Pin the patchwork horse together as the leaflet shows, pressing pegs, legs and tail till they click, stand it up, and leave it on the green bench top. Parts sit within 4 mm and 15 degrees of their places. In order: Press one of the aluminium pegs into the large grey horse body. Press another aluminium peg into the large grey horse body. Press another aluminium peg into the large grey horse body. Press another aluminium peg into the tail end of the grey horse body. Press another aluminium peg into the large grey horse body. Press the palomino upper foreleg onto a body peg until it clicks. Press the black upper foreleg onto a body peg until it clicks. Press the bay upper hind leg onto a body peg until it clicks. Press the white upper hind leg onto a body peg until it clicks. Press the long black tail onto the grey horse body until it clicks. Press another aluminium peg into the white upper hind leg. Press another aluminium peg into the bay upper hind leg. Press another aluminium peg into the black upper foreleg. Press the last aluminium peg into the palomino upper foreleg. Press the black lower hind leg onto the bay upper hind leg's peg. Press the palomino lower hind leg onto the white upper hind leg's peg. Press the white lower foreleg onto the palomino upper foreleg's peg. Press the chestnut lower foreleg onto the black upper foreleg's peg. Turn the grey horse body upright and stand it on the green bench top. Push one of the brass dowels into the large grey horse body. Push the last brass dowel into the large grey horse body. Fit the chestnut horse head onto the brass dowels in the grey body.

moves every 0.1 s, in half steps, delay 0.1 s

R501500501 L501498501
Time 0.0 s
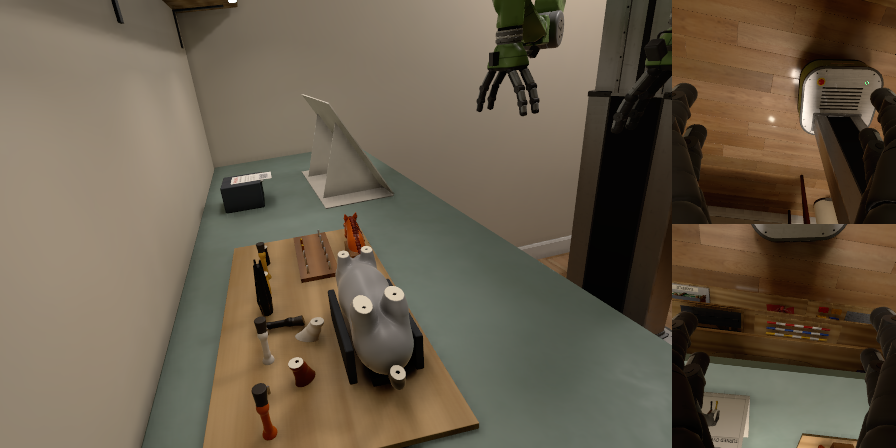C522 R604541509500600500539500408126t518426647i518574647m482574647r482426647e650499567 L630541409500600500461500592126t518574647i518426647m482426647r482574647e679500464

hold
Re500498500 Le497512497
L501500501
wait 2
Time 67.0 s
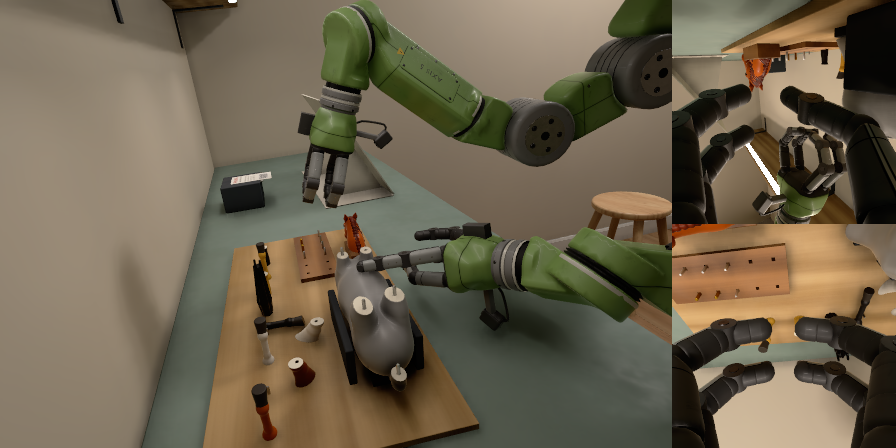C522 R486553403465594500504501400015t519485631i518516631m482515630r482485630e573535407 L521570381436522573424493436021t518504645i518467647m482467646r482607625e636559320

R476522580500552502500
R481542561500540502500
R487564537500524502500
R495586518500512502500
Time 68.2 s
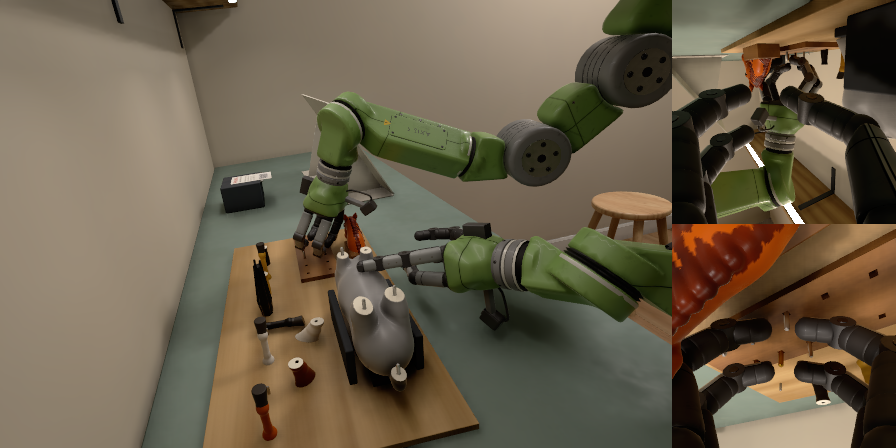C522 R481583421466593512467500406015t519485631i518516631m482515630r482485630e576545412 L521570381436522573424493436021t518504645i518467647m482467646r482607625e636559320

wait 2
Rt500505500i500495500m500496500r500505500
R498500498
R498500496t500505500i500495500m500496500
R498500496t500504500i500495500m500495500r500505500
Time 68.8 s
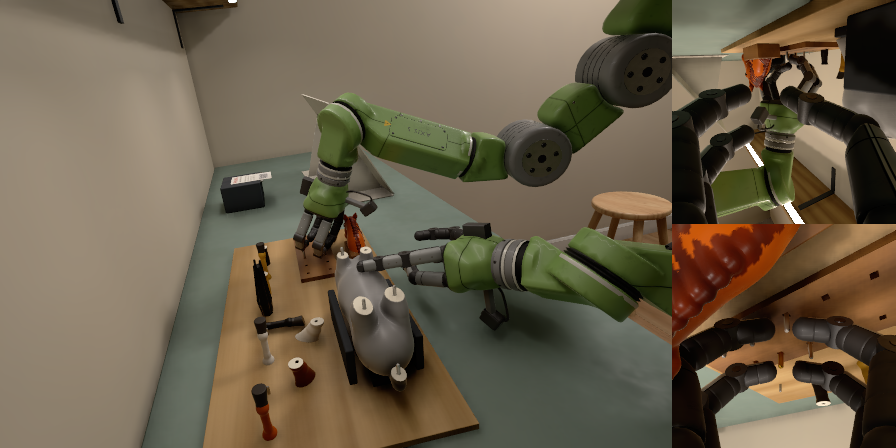C522 R481583421466593512467500406009t519488631i518513631m482513630r482487631e576545412 L521570381436522573424493436021t518504645i518467647m482467646r482607625e636559320

Rt500503500i500495500r500505500
Rt500503500i500495500m500495500r500505500
Rt500499500i500500499m500495500r500505500
R500500498t500501499i500497498m500499499r500502499
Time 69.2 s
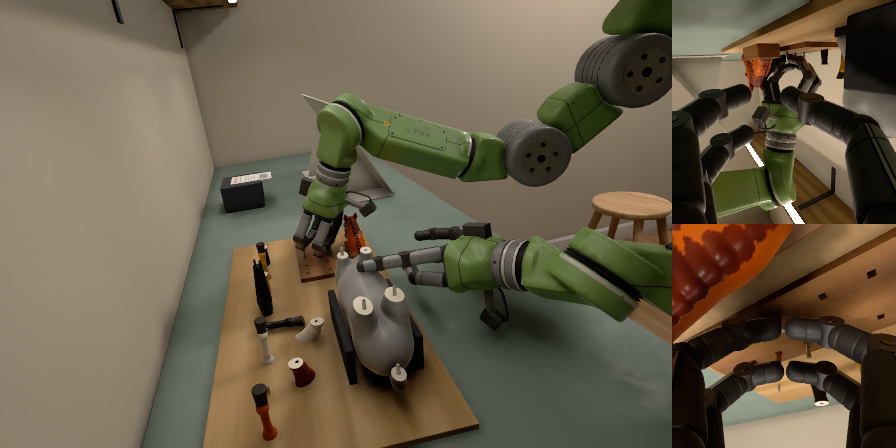C522 R480583421466593512467500406001t519491631i518508631m482508630r482493631e576544411 L521570381436522573424493436021t518504645i518467647m482467646r482607625e636559320

Rt500505497i500492495m500494496r500506496
Rt500509494i500487492m500489492r500511491
Rt500509494i500486491m500487492r500513491
R500498498t500509494i500486491
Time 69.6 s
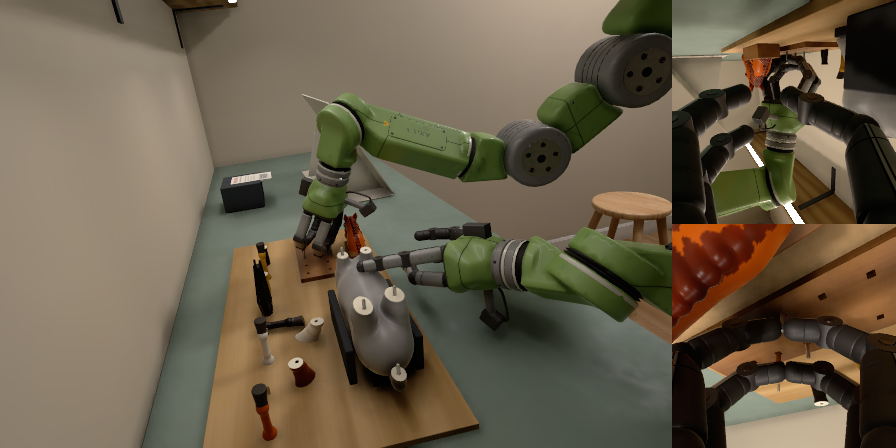C522 R480583421466593512467500406000t519492630i518507630m482506629r482495630e576544411 L521570381436522573424493436021t518504645i518467647m482467646r482607625e636559320

R500494498
R500488500
R500482500
R500476498
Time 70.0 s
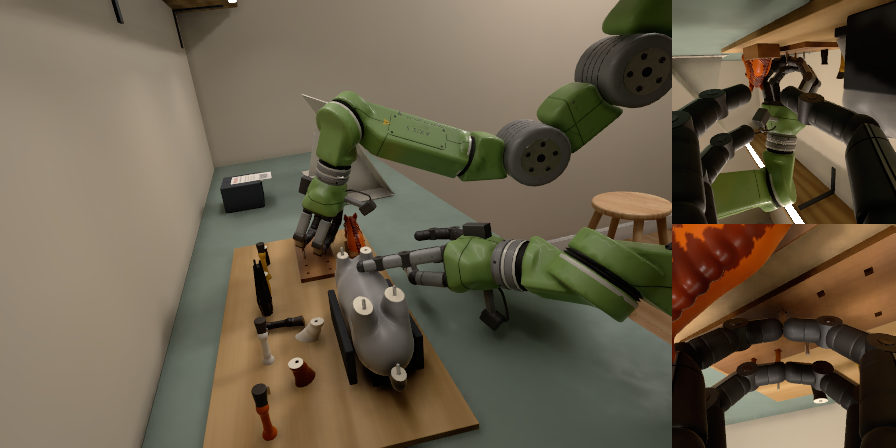C522 R480582421466593512467500406000t519492630i518507630m482506629r482495629e576544411 L521570381436522573424493436021t518504645i518467647m482467646r482607625e636559320

R500472498
R500476498
R500484498
hold
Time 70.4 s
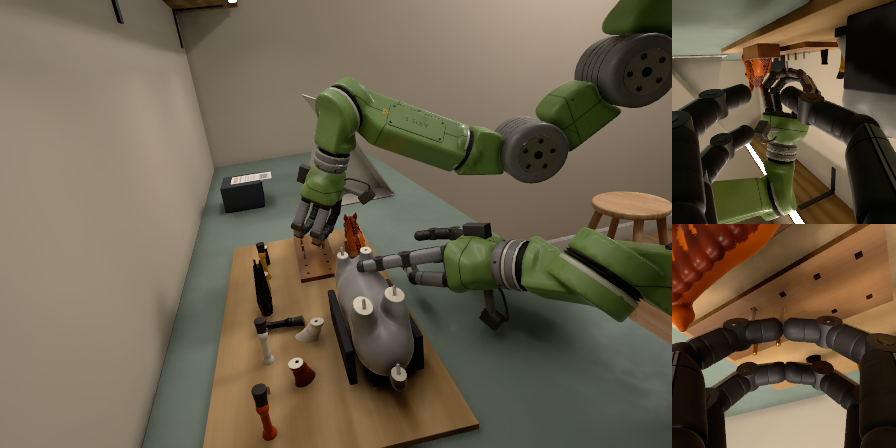C522 R480577421466593512467500406000t519492630i518507630m482506629r482495629e574543411 L521570381436522573424493436021t518504645i518467647m482467646r482607625e636559320

R500500500
hold
hold
hold
R500482498
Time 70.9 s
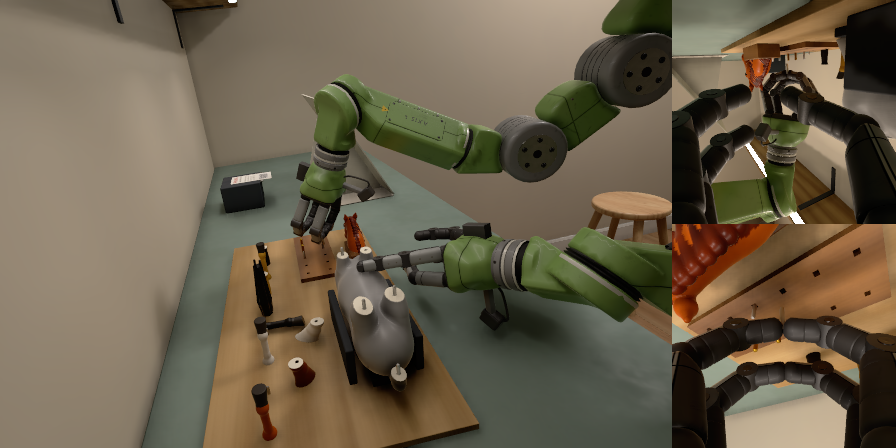C522 R480576421466593512467500406000t519492630i518507630m482506629r482495629e574543411 L521570381436522573424493436021t518504645i518467647m482467646r482607625e636559320

R502464494500502500500
R510454479500508500500
R519454459500514500500
R527456436500520500500
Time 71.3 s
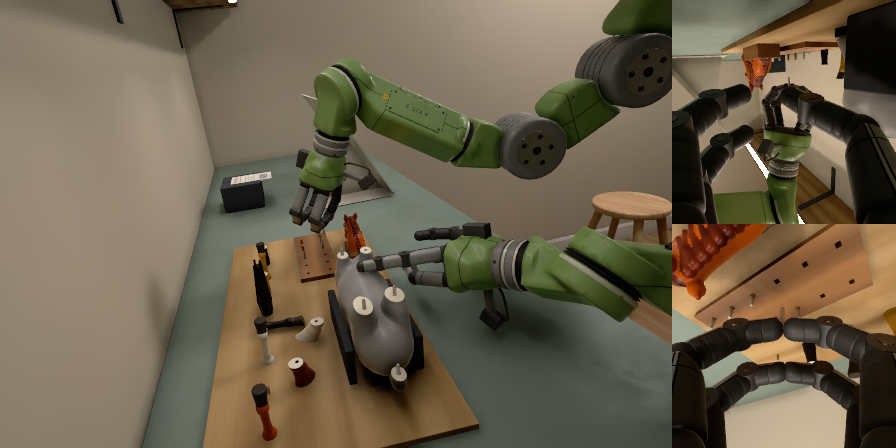C522 R482569418467593513463500407000t519492630i518507630m482506629r482495629e573541411 L521570381436522573424493435021t518504645i518467647m482467646r482607625e636559320

R535460418500526500500
R539464411500528498500
R539462411500530498500
R539464411500530498500
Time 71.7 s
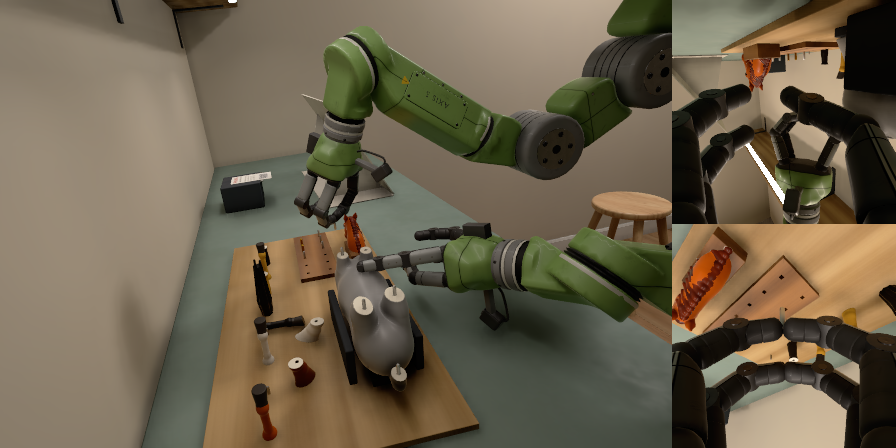C522 R489560401469593519446500416000t519492630i518507630m482506629r482495629e575539403 L521570381436522573424493436021t518504645i518467647m482467646r482607625e636559320

R539464411500530498500
R539462411500530500500e505456456 Le504502498
R537466417500528500500e511446461 Le500502498
R527488440500520498500e508464473
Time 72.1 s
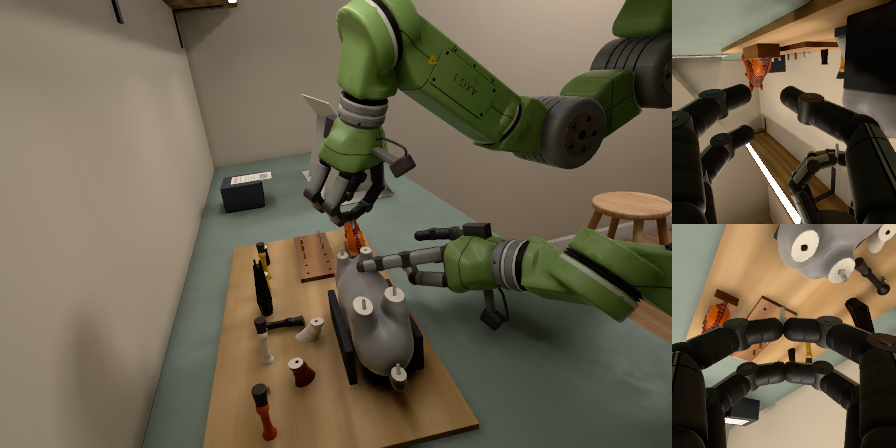C522 R498552382474593526429500430000t519492630i518507630m482506629r482495629e576533393 L521570381436522573424493436021t518504645i518467647m482467646r482607625e636559320

R515510467500512498500e505488486
R505522488e506504498
R502522498e506508502
R500516500e504508504
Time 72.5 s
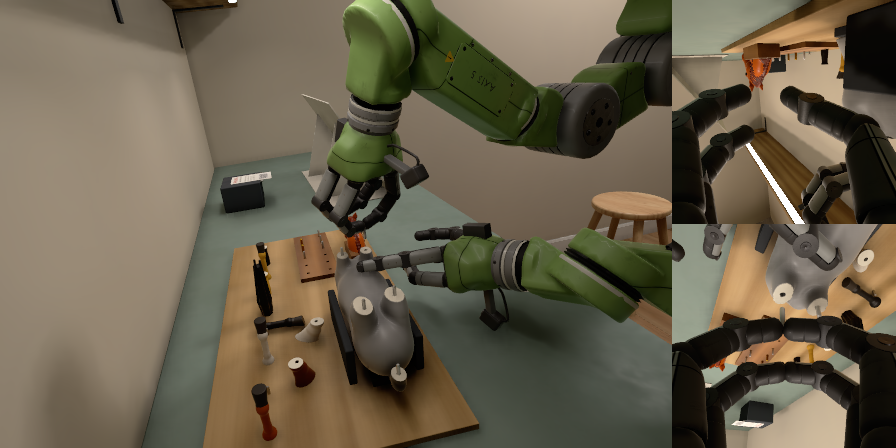C522 R501554376477593528424501435000t519492630i518507630m482506629r482495629e577528389 L521570381436522574424493436021t518504645i518467647m482467646r482607625e636559320

R500508500e502506502
Re500504502
hold
R498500500
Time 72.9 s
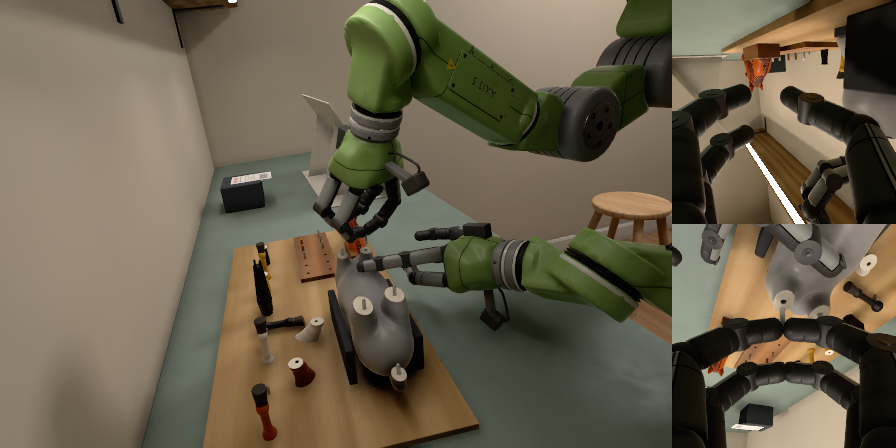C522 R501556376477593528424500435000t519492630i518507630m482506629r482495629e578530390 L521570381436522573424493436021t518504645i518467647m482467646r482607625e636559320

hold
R500502498
R500504498
R498506500
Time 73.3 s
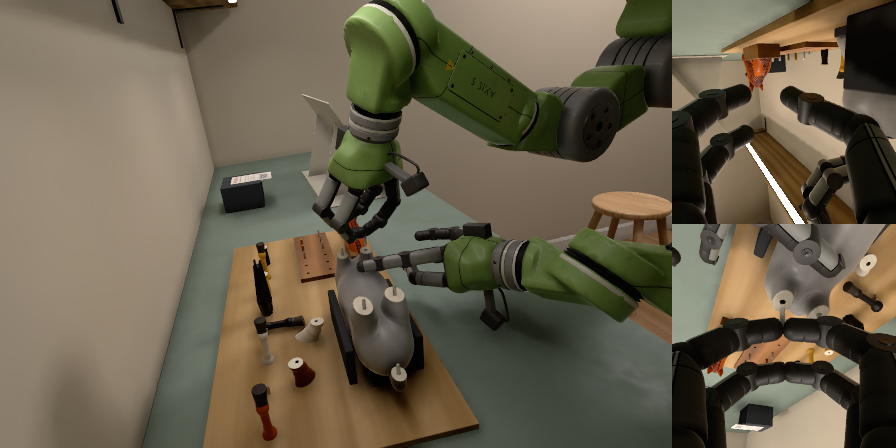C522 R501556376477593528424500435000t519492630i518507630m482506629r482495629e578530390 L521570381436522573424493436021t518504645i518467647m482467646r482607625e636559320

R498506500
R500506500
R500506500
R500506500
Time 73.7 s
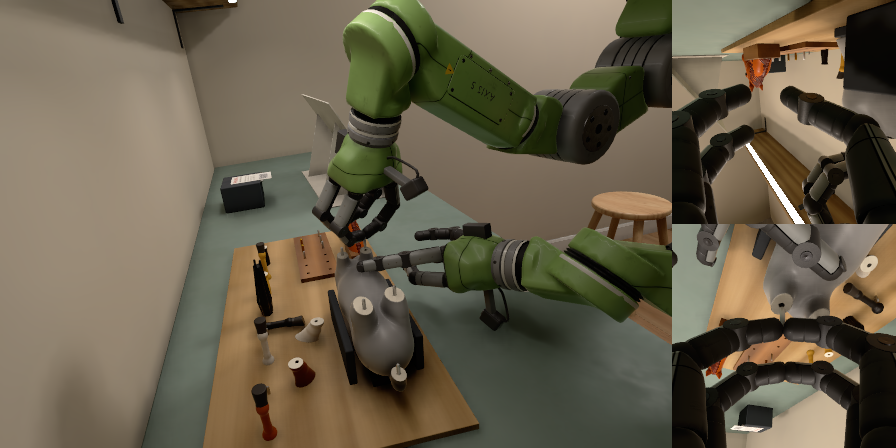C522 R501557376477593528424500435000t519492630i518507630m482506629r482495629e578531390 L521570381436522573424493436021t518504645i518467647m482467646r482607625e636559320

R500506500
R500506500
R500504500
R500504500
